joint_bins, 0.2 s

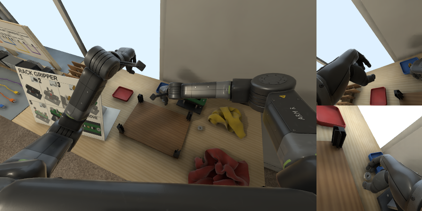R joints 77 20 -109 86 37 -49 75, 519 -15 20, 0 0 -100, 95 32 0, 38, tips 14 21 124, 24 73 125, 6 73 126, -10 40 62, -21 39 57. L joints 39 23 -29 121 15 -88 33, 522 131 257, 35 -7 -93, -93 11 -36, 13, tips 15 -27 124, 15 -66 125, 6 -44 74, -10 -40 66, -21 -39 60. Torso joints 343. Base. Head 2 55. Camera 70 3 623, 56 2 -83, 4 -100 0

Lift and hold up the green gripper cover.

131 129 129 131 131 126 127 113 129 124 128 127 132 128 128 132 128 128 128 129 128 128 129 128 128 128 128 128 128 128 35 128 128 128 128 128 128 128 128 128 128 128 128 128 128 128 128 128 128 128 128 128
